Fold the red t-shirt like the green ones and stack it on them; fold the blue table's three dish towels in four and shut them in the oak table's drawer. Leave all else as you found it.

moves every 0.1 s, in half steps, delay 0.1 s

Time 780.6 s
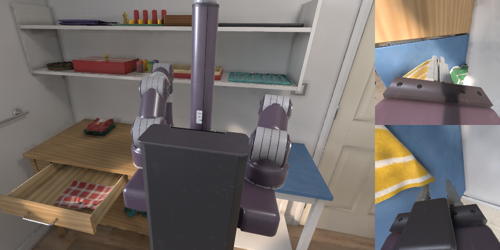C525 R619672522528567569531426560041e590572450 L477654521505574567541438566006e473543471

R556472478
R523474474499500496500
R495476464500502492500
R479480446499502490500
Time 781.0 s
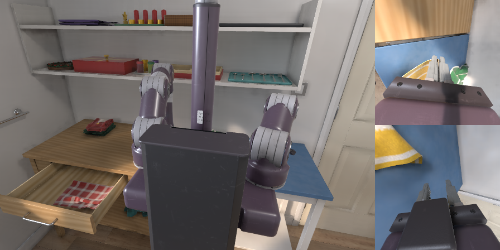C525 R630666517528567569530426560041e597567446 L477653521505574567542438566006e473543471

R472482431500502492500
R466484418498502492500
R465488415497502490500
R463492415497502490500
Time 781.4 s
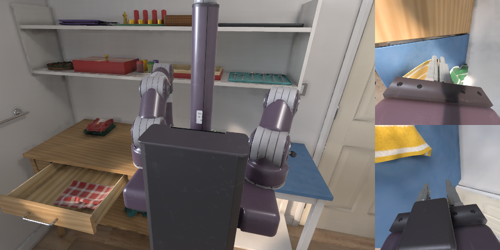C525 R625662503533565568526424560041e594559443 L477654521505574567541438566006e473543471

R463496422500500492500
R461498428500498494500
R459502429503498495497
R453504429503498495500
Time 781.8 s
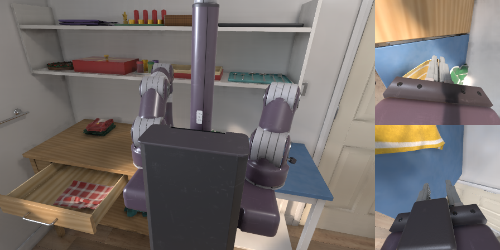C525 R617661486537564568522423560041e592555439 L477654521505574567541438566006e473543471

R447504431503496497500
R443506432506494498500
R440506437506494498500
R439508439506494498500
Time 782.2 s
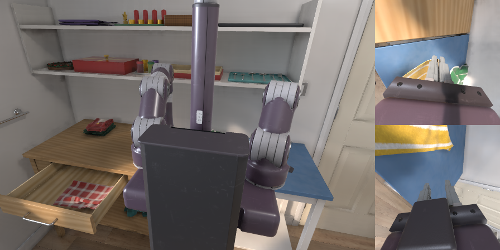C525 R607661472536561570518421559038e589557437 L477653521505574567541438566006e473543471

R441508445506494500500
R443508453507492502500
R453506462505494503500e483536507
R474504479503496501500e493526517
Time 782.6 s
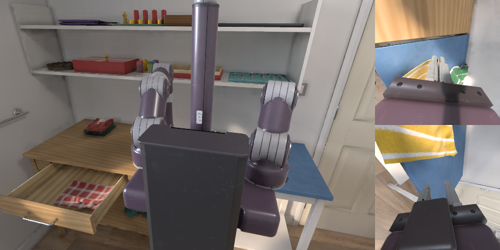C525 R594663460533558575516419556038e585564437 L477654521505574567541438566006e473543471

R492502494e504518520 Le500500500
R490504495504500499500e494524521
R472510484509502495500e453550523 Le500500500
R499498498500500500500 L499498498
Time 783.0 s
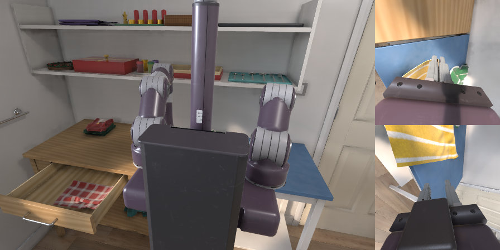C525 R590664458531557576516418555038e583569441 L477654521505575566541438567006e473543471

hold
hold
hold
hold
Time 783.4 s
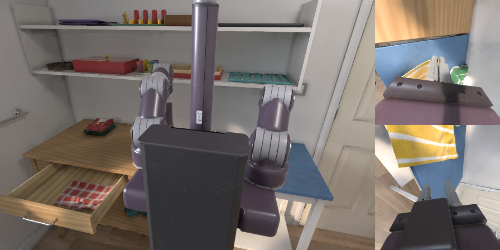C525 R590664458531557576516418555038e584569442 L477654521505574567541438566006e473543471

hold
hold
hold
hold
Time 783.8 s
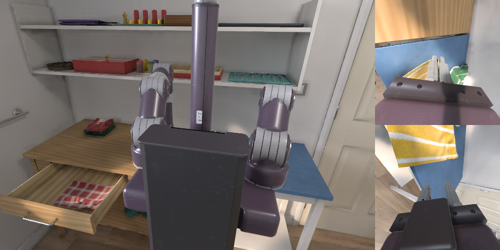C525 R590664458531557576516418555038e584569442 L477654521505574567541438566006e473543471

hold
hold
hold
hold
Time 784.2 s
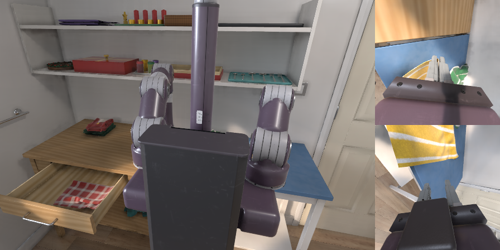C525 R590664458531557576516418555038e584569442 L477654521505574567541438566006e473543471

hold
L501498502 B499500500
L502498506 B496500500
L502498508 B494500500
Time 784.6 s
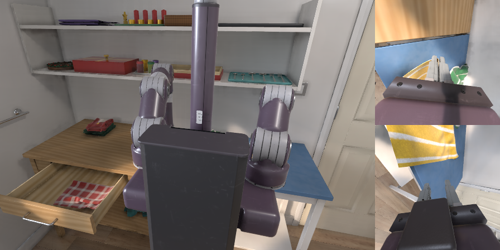C525 R590664457531557576516418555038e584569442 L477654521505575566542438567006e473543471

L501496510 B493500500
L503496516 B491500500
L504498520 B489500500
L505498522 B487500500
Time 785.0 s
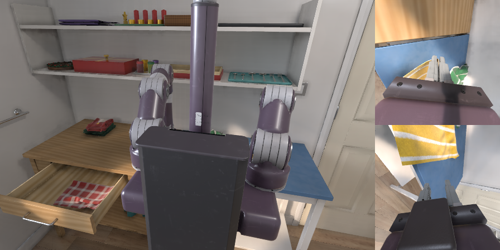C525 R590664454531557576516418555038e583569439 L477654522505575567541438566006e473544469

L506496525 B486500499
L506498525 B485500499
L507498527 B485500500
L507498529 B484500500
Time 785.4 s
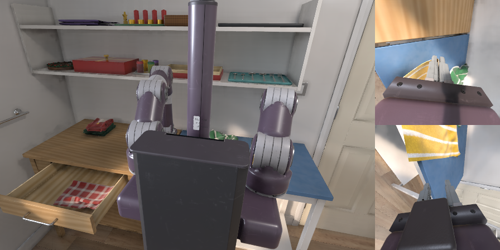C525 R589664449532557576516418555038e582569433 L477654522505574567542438566006e472545464

L507498529 B484501500
L508496527 B484501500
L507496527 B485500500
L507498527 B485500499
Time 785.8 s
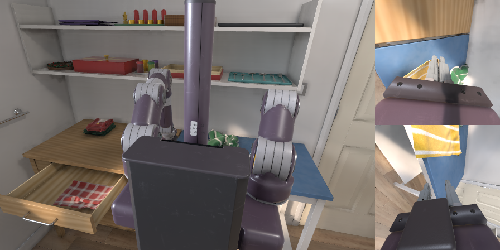C525 R587664442532557576516418555038e580569426 L477654522505575566542438566006e471546459

L508498525 B486500499
L507498521 B487500500
L504496520 B488500500
L504498518 B489500500
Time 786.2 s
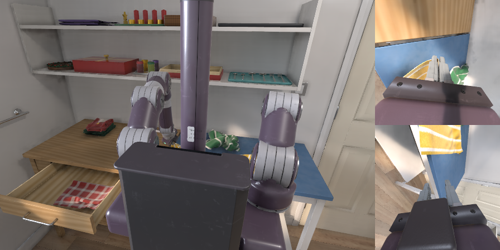C525 R585664436532557576516418555038e579569420 L477654521505575566542438566006e471549454

L502498514 B491500500
L504498511 B493500500
L502498508 B495500500
L501498504
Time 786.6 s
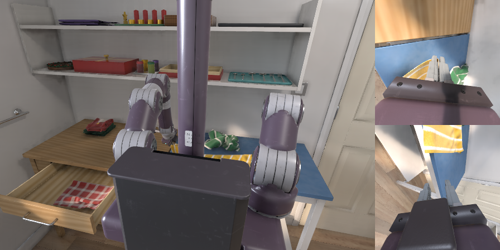C525 R584664432532557576516418555038e578569416 L477654521505575566542438566006e470550451

hold
hold
hold
hold
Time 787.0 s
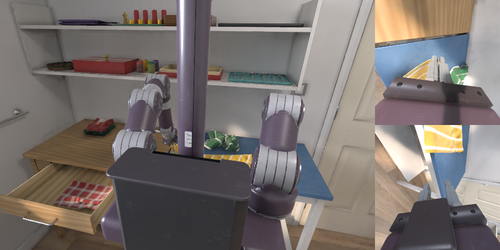C525 R584664431532557576516418555038e577569416 L477654521505575566542438566006e470550450

hold
hold
hold
hold
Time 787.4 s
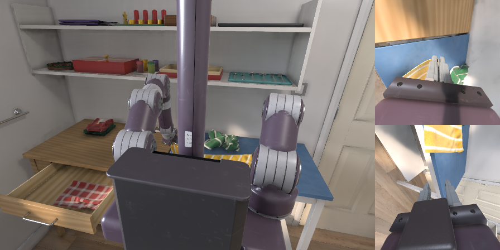C525 R584664431532557576516418555038e577569416 L477654521505574566542438566006e470550450

hold
hold
hold
R485516517508504498500
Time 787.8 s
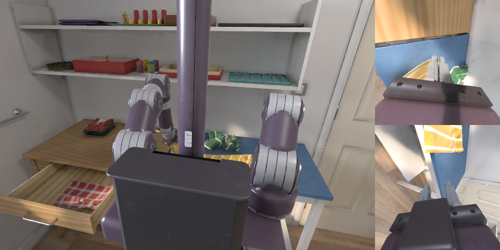C525 R584664431532557576516418555038e577569416 L477654521505575566542438566006e470550451

R469532535515508495500
R461538544519510494500
R461536542521508493497
R460536540521508493500
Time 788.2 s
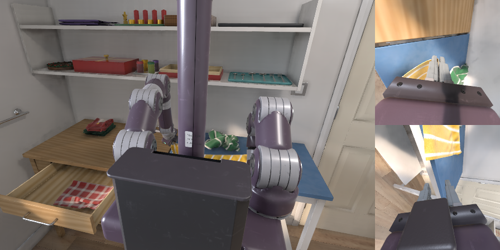C525 R580670438537549579516413547038e562579420 L477654521505575566542438566006e470550450

R462536539522508495500
R462538539523506495500
R465536536523506495500
R478522522514504498500
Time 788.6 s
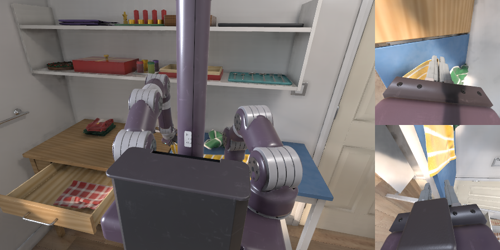C525 R572678447543533584513406531035e543593419 L477654521505574567542438566006e470550450

hold
R498498501
hold
hold
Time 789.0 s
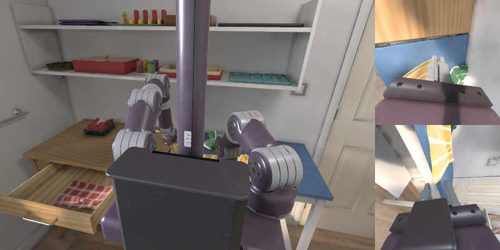C525 R569681450545528585512404525035e538598418 L477654521505575566542438566006e470550450

hold
hold
hold
hold
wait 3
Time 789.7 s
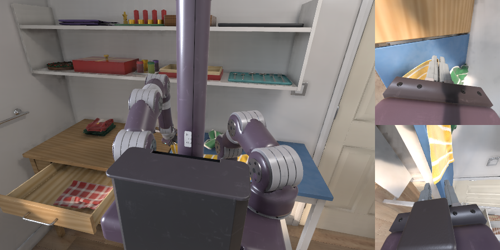C525 R569681450545528585513404525035e538598418 L477654521505575566542438566006e470550450

hold
hold
hold
hold
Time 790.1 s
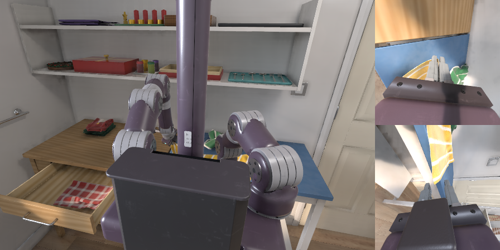C525 R569681450545528585513404525035e538598418 L477654521505575566542438566006e470550450

hold
hold
hold
hold
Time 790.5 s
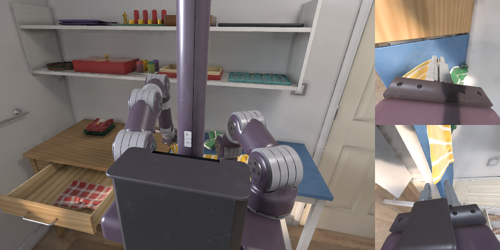C525 R569681450545528585513404525035e538598418 L477654521505575566542438566006e470550451

hold
hold
hold
hold
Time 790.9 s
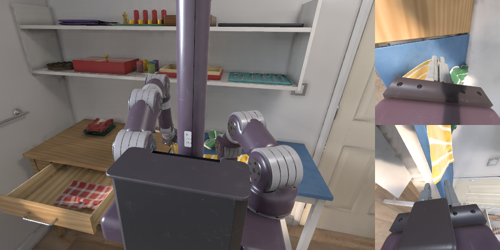C525 R569681450545528585513404525035e538598418 L477654521505575566542438566006e470550450

hold
hold
hold
hold
hold
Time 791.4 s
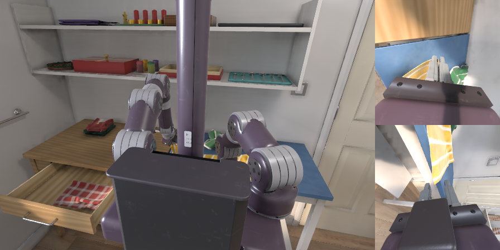C525 R569681450545528585513404525035e538598418 L477654521505575566542438566006e470550450

hold
hold
hold
hold
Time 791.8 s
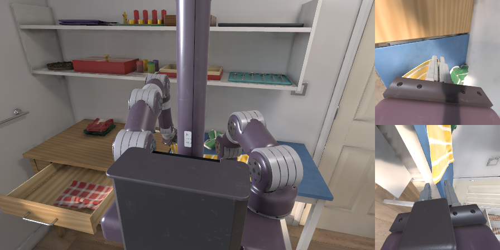C525 R569681450545528585513404525035e538598418 L477654521505575566542438566006e470550450

hold
hold
hold
hold
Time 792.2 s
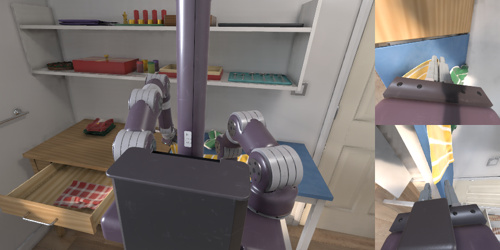C525 R569681450545528585513404525035e538598418 L477654521505575566542438566006e470550450

hold
hold
hold
hold
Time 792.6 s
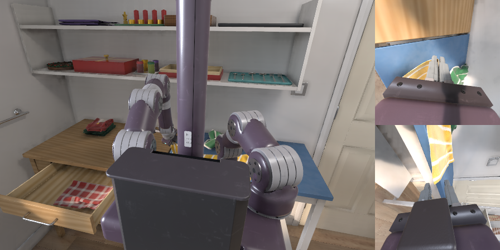C525 R569681450545528585513404525035e538598418 L477654521505575566542438566006e470550450

hold
hold
hold
hold
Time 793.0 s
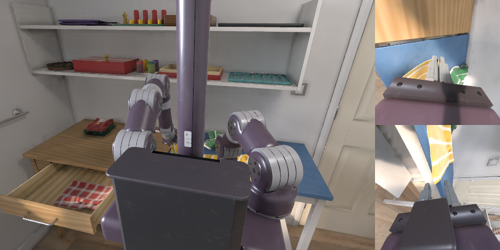C525 R569681450545528585513404525035e538598418 L477654521505575566542438566006e470550450

hold
hold
hold
hold
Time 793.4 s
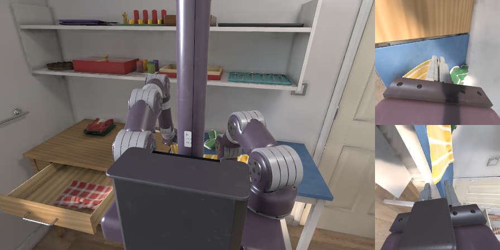C525 R569681450545528585513404525035e538598418 L477654521505575566542438566006e470550450

hold
hold
hold
hold
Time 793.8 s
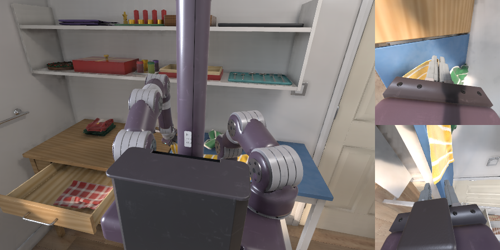C525 R569681450545528585513404525035e538598418 L477654521505575566542438566006e470550450

hold
hold
hold
hold
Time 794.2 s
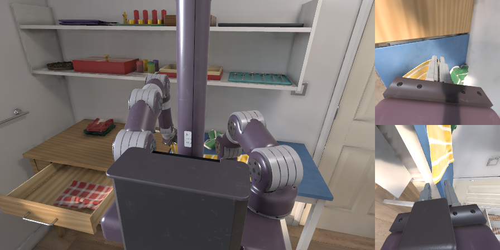C525 R569681450545528585513404525035e538598418 L477654521505575566542438566006e470550450

hold
hold
hold
hold
hold
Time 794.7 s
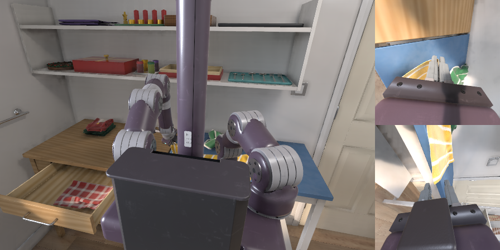C525 R569681450545528585513404525035e538598418 L477654521505575566542438566006e470550450

hold
hold
R505506503502500499504
R509512508502500499507
R511514513
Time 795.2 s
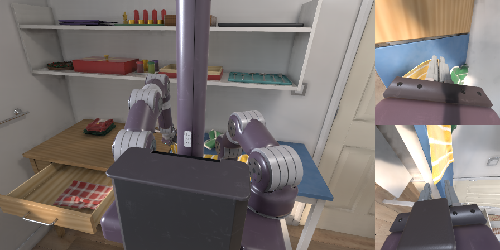C525 R569682450545527585512404524039e539599418 L477654521505575566542438566006e470550450

R512512519
R519510527
R522510537
R522508537
